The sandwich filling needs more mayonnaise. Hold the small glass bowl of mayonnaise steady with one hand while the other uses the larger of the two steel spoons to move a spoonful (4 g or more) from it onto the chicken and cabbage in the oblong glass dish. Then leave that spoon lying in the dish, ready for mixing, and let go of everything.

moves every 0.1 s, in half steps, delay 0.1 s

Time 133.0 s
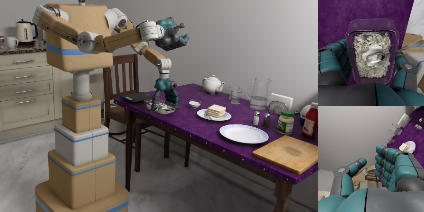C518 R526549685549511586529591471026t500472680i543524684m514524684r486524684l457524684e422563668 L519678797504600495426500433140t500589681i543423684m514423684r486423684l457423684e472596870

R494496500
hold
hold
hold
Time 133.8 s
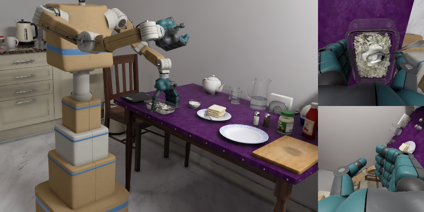C518 R526549685549511586529591471026t500472680i543524684m514524684r486524684l457524684e422563668 L519678797504600495426500433140t500590681i543424684m514424684r486424684l457424684e472596870

hold
hold
hold
hold
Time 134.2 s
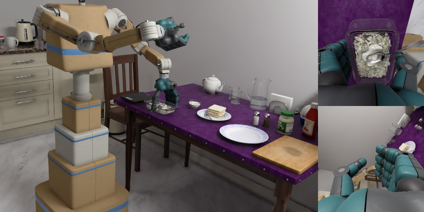C518 R526549685549511586529591471026t500472680i543524684m514524684r486524684l457524684e422563668 L519678797504600495426500433140t500590681i543424684m514424684r486424684l457424684e472596870

hold
hold
hold
hold
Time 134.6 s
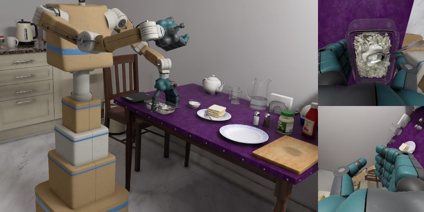C518 R526549685549511586529591471026t500472680i543524684m514524684r486524684l457524684e422563668 L519678797504600495426500433140t500590681i543424684m514424684r486424684l457424684e472596870

hold
hold
hold
hold
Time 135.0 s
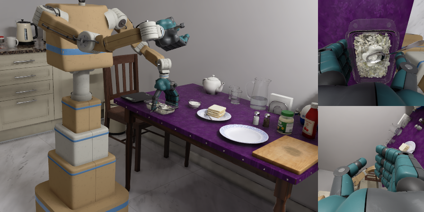C518 R526549685549511586529591471026t500472680i543524684m514524684r486524684l457524684e422563668 L519678797504600495426500433140t500590681i543424684m514424684r486424684l457424684e472596870

hold
hold
hold
hold
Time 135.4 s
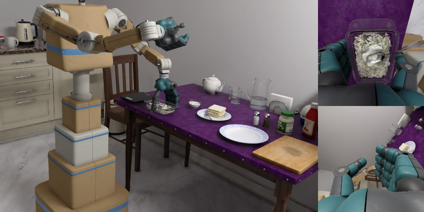C518 R526549685549511586529591471026t500472680i543524684m514524684r486524684l457524684e422563668 L519678797504600495426500433140t500590681i543424684m514424684r486424684l457424684e472596870

hold
hold
hold
hold
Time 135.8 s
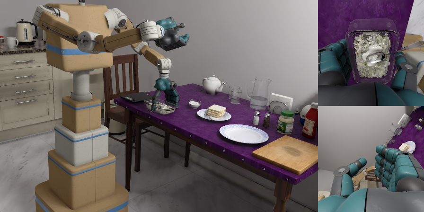C518 R526549685549511586529591471026t500472680i543524684m514524684r486524684l457524684e422563668 L519678797504600495426500433140t500590681i543424684m514424684r486424684l457424684e472596870

hold
hold
hold
Lt500476506l500513502
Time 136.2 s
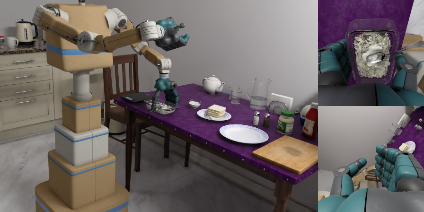C518 R526549685549511586529591471026t500472680i543524684m514524684r486524684l457524684e422563668 L519678797504600495426500433140t500590681i543424684m514424684r486424684l457424684e472596870

hold
hold
hold
hold
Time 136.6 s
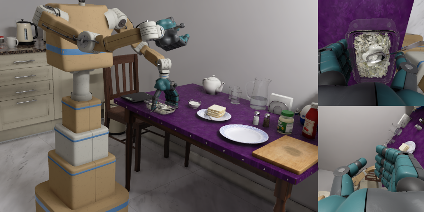C518 R526549685549511586529591471026t500472680i543524684m514524684r486524684l457524684e422563668 L519678797504600495426500433140t500590681i543424684m514424684r486424684l457424684e472596870

hold
hold
hold
hold
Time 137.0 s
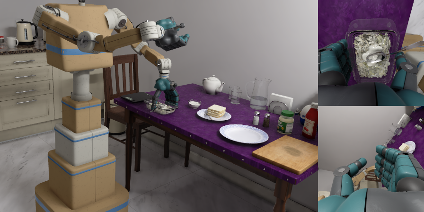C518 R526549685549511586529591471026t500472680i543524684m514524684r486524684l457524684e422563668 L519678797504600495426500433140t500590681i543424684m514424684r486424684l457424684e472596870

hold
hold
hold
hold
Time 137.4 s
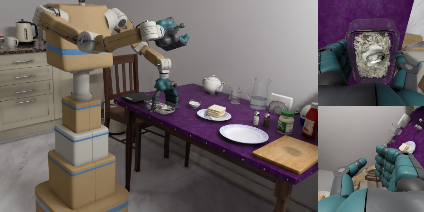C518 R526549685549511586529591471026t500472680i543524684m514524684r486524684l457524684e422563668 L519678797505600495426500433140t500590681i543424684m514424684r486424684l457424684e472596870

hold
hold
hold
hold
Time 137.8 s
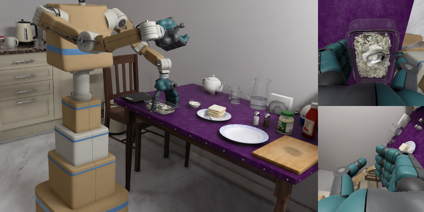C518 R526549685549511586529591471026t500472680i543524684m514524684r486524684l457524684e422563668 L519678797505600495426500433140t500590681i543424684m514424684r486424684l457424684e472596870

hold
hold
hold
hold
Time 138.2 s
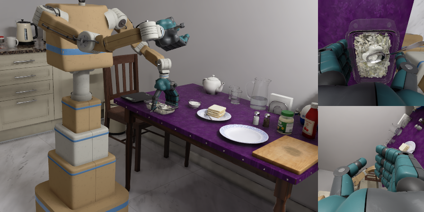C518 R526549685549511586529591471026t500472680i543524684m514524684r486524684l457524684e422563668 L519678797505600495426500433140t500590681i543424684m514424684r486424684l457424684e472596870

hold
hold
hold
hold
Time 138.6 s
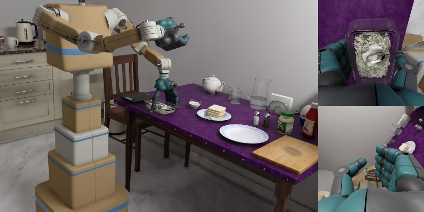C518 R526549685549511586529591471026t500472680i543524684m514524684r486524684l457524684e422563668 L519678797505600495426500433140t500590681i543424684m514424684r486424684l457424684e472596870

hold
hold
hold
hold
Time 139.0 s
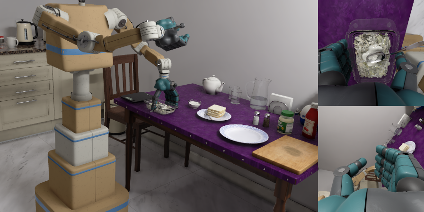C518 R526549685549511586529591471026t500472680i543524684m514524684r486524684l457524684e422563668 L519678797505600495426500433140t500590681i543424684m514424684r486424684l457424684e472596870

hold
hold
hold
hold
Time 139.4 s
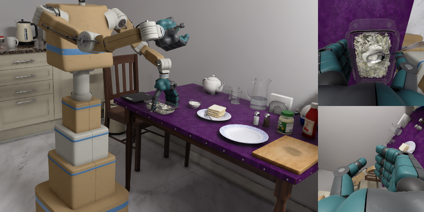C518 R526549685549511586529591471026t500472680i543524684m514524684r486524684l457524684e422563668 L519678797505600495426500433140t500590681i543424684m514424684r486424684l457424684e472596870

hold
hold
hold
hold
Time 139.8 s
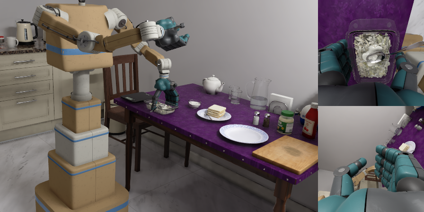C518 R526549685549511586529591471026t500472680i543524684m514524684r486524684l457524684e422563668 L519678797505600495426500433140t500590681i543424684m514424684r486424684l457424684e472596870

hold
hold
hold
hold
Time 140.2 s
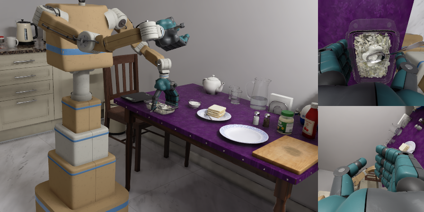C518 R526549685549511586529591471026t500472680i543524684m514524684r486524684l457524684e422563668 L519678797505600495426500433140t500590681i543424684m514424684r486424684l457424684e472596870

hold
hold
hold
hold
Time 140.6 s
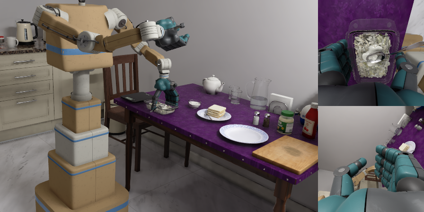C518 R526549685549511586529591471026t500472680i543524684m514524684r486524684l457524684e422563668 L519678797505600495426500433140t500590681i543424684m514424684r486424684l457424684e472596870

hold
hold
hold
hold
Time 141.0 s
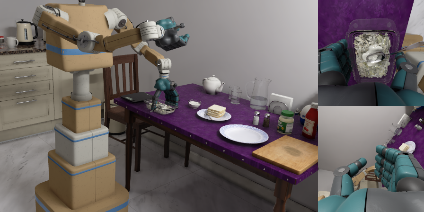C518 R526549685549511586529591471026t500472680i543524684m514524684r486524684l457524684e422563668 L519678797505600495426500433140t500590681i543424684m514424684r486424684l457424684e472596870

hold
hold
Lt500488503i500506501m500506501r500506501l500506501
Lt500499500i500499500m500499500r500499500l500499500
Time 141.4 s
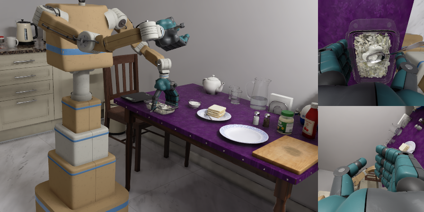C518 R526549685549511586529591471026t500472680i543524684m514524684r486524684l457524684e422563668 L519678797505600495426500433140t500590681i543424684m514424684r486424684l457424684e472596870

Lt500501500
Lt500501501i500498500m500498500r500498500l500498500
Lt500501501i500498500m500498500r500498500l500498500
Lt500502501i500497500m500497500r500497500l500497500
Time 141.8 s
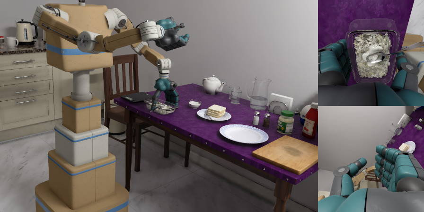C518 R526549685549511586529591471026t500472680i543524684m514524684r486524684l457524684e422563668 L519678797505600495426500433145t500593680i543423684m514423684r486423684l457423684e472596870

Lt500501501i500487500m500486500r500487500l500487500
Lt500502500i500492501m500491501r500492501l500492501
hold
Lt500501500i500494499m500494499r500494499l500494499
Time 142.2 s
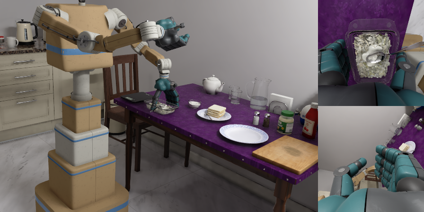C518 R526549685549511586529591471026t500472680i543524684m514524684r486524684l457524684e422563668 L519678797504600495426500433156t500595680i543413684m514413684r486413684l457413684e472596870

hold
Li500495499m500495499r500495499l500495499
hold
hold
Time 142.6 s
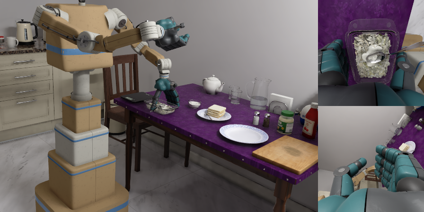C518 R526549685549511586529591471026t500472680i543524684m514524684r486524684l457524684e422563668 L519678797504600495426500433156t500597680i543407683m514407683r486407683l457407683e472596870

L496496500
L494496502
L494494504
L492492507
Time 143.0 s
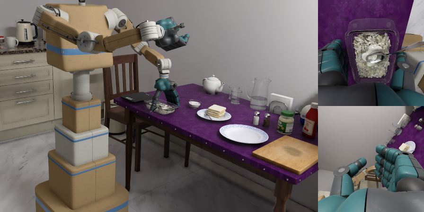C518 R526549685549511586529591471026t500472680i543524684m514524684r486524684l457524684e422563668 L519678797504600495426500433156t500597680i543406683m514406683r486406683l457406683e472596870

L492486507
L492476507
L494464504
L496454500500502498500
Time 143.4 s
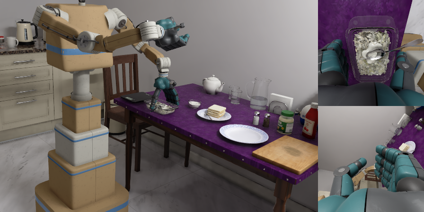C518 R526549685549511586529591471026t500472680i543524684m514524684r486524684l457524684e422563668 L518675799504600495426500433156t500597680i543406683m514406683r486406683l457406683e473592872

L497452492500506498500
L497458480498510500500
L497468462496518500500
L498480446496526498500
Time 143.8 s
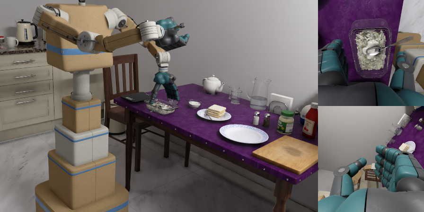C518 R526549685549511586529591471026t500472680i543524684m514524684r486524684l457524684e422563668 L517666797505600494424500436156t500597680i543406683m514406683r486406683l457406683e480582874

L498490434496530498500
L497496428496534498500
L497498424496536498500
L495498422496536498500
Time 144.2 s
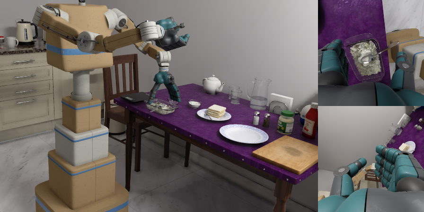C518 R526549685549511586529591471026t500472680i543524684m514524684r486524684l457524684e422563668 L517664783504599490411499454156t500597680i543406683m514406683r486406683l457406683e480596865

L495500428496534498500
L498506434496534498500
L500510444496532498500
L501514456496526496500
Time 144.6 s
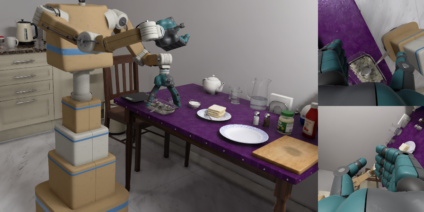C518 R526549685549511586529591471026t500472680i543524684m514524684r486524684l457524684e422563668 L517665767502599486402499479156t500597680i543406683m514406683r486406683l457406683e477613849

L500514470496520496500
L499512484498514498500
L500506494498506500500
hold
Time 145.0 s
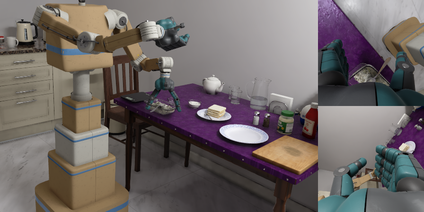C518 R526549685549511586529591471026t500472680i543524684m514524684r486524684l457524684e422564668 L518669760501599483400500496156t500597680i543406683m514406683r486406683l457406683e474619841

hold
hold
hold
L496504500502500498500
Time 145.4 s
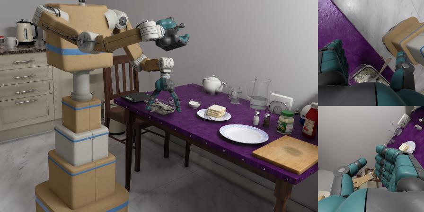C518 R526549685549511586529591471026t500472680i543524684m514524684r486524684l457524684e422563668 L518669760500598483400500496156t500597680i543406683m514406683r486406683l457406683e474619841

L496510502
L494520504504500500500
L496528506506500500500
L498532504506500500500
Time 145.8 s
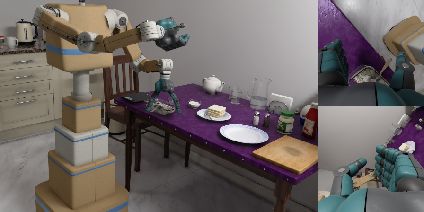C518 R526549685549511586529591471026t500472680i543524684m514524684r486524684l457524684e422563668 L518672760501599484400501496156t500597680i543406683m514406683r486406683l457406683e472621839

L498528504504500500500
L498518506
L500510506502500500500
hold
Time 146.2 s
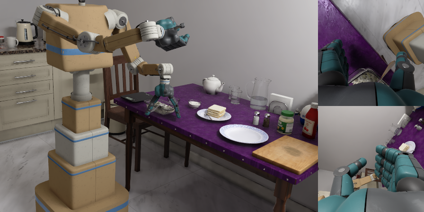C518 R526549685549511586529591471026t500472680i543524684m514524684r486524684l457524684e422563668 L518679761501599487400500496156t500597680i543406683m514406683r486406683l457406683e469623837

hold
hold
hold
L498496502
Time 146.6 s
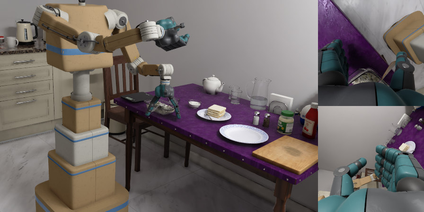C518 R526549685549511586529591471026t500472680i543524684m514524684r486524684l457524684e422563668 L518679762501599488400500497156t500597680i543406683m514406683r486406683l457406683e469623836

L500496506
L505496512
L509496513
L511496515
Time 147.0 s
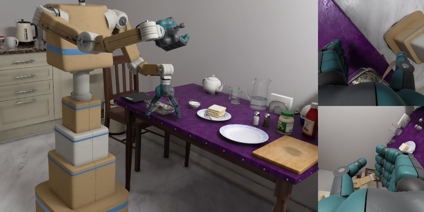C518 R526549685549511586529591471026t500472680i543524684m514524684r486524684l457524684e422563668 L519679763501599488400500496156t500597680i543406683m514406683r486406683l457406683e470623838

L513494515
L513492515
L513490513
L513490513
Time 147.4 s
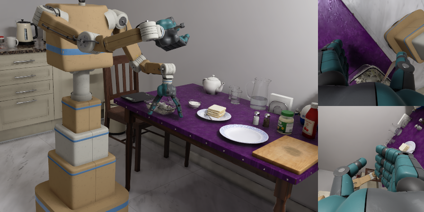C518 R526549685549511586529591471026t500472680i543524684m514524684r486524684l457524684e422563668 L522679766501599488400500496156t500597680i543406683m514406683r486406683l457406683e473620841

L515490513
L515490513
L513490513
L513492513
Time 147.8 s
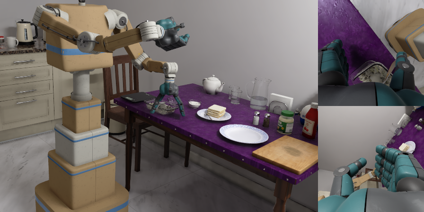C518 R526549685549511586529591471026t500472680i543524684m514524684r486524684l457524684e422563668 L526678769501599488400500497156t500597680i543406683m514406683r486406683l457406683e476616844

L511492513
L509492509
L504494506
hold
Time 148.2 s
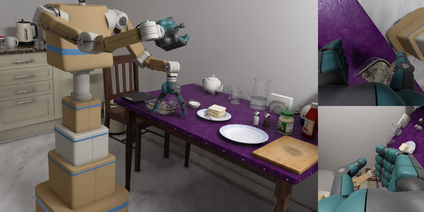C518 R526549685549511586529591471026t500472680i543524684m514524684r486524684l457524684e422563668 L529677771501599488400500497156t500597680i543406683m514406683r486406683l457406683e479613846

hold
hold
hold
Rt500496500i500504500m500504500r500504500l500504500 L496496496
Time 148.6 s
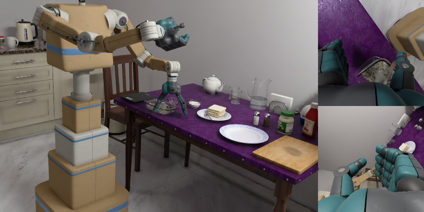C518 R526549685549511586529591471026t500472680i543524684m514524684r486524684l457524684e422564668 L529676771501599488400500497156t500597680i543406683m514406683r486406683l457406683e479613847

Rt500491500i500509500m500509500r500509500l500509500 L493494492
Rt500485500i500514500m500514500r500514500l500514500 L491488487
Rt500482500i500517500m500517500r500517500l500517500 L491478483
Rt500480500i500519500m500519500r500519500l500519500 L493464480
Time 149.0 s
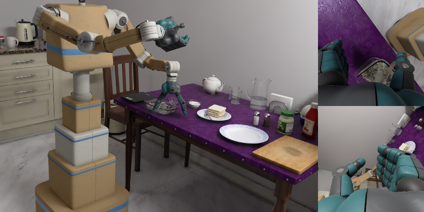C518 R526549685549511586529591471040t500466681i543532684m514532684r486532684l457532684e422563668 L528676770501599488400500497156t500597680i543406683m514406683r486406683l457406683e479614845

Rt500479500i500519500m500519500r500519500l500519500 L497448482500498500500
Rt500478500i500519500m500519500r500519500l500519500 L505430482498494500500
Rt500478500i500519500m500519500r500519500l500519500 L513418483498492500500
Rt500478500i500519500m500519500r500519500l500519500 L519410485496488500500
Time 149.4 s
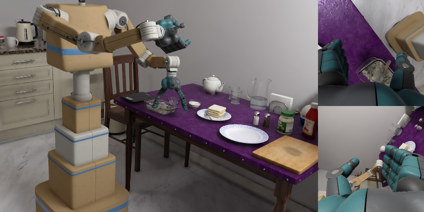C518 R526549685549511586529591471082t500446681i543554684m514554684r486554684l457554684e422563668 L528666766501599487400501494156t500597680i543406683m514406683r486406683l457406683e484611844

Rt500478499i500519499m500519499r500519499l500519499 L523406482494486498500
Rt500478499i500519499m500519499r500519499l500519499 L521412485494486498500
Rt500482500i500517500m500517500r500517500l500517500 L519424487496486500500
Rt500482500i500513501m500513501r500513501l500513501 L513444491496488500500
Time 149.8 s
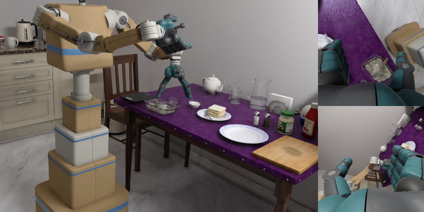C518 R526549685549511586529591471127t500423681i543576684m514576684r486576684l457576684e422564668 L533647762503599484401501485156t500597680i543406683m514406683r486406683l457406683e497599846

L508462495
Ri500506500m500506500r500506500l500506500 L502480498498498500500
Rt500496499i500505499m500505499r500505499l500505499
hold
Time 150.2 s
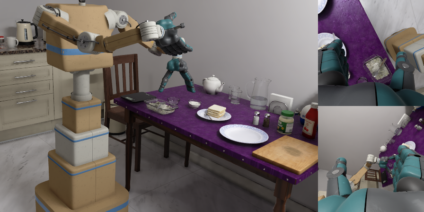C518 R526549685549511586529591471157t500406681i543590684m514590684r486590684l457590684e422564668 L535639761504598483402500479156t500597680i543406683m514406683r486406683l457406683e502592847

hold
hold
hold
R492496505
